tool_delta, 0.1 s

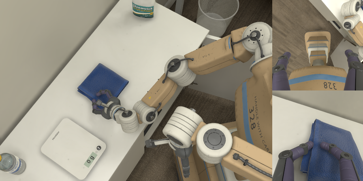R -200 1235 457, -61 53 59, 54 -27 80, 15, tips 0 -18 144, 0 14 144. L 96 885 176, 7 100 1, -20 0 98, 126, tips 0 75 146, 0 -74 147. Camera 1996, -3 93 37, 100 3 0

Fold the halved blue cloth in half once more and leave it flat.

R497499502500500500513t500495502i500508503 L500500500
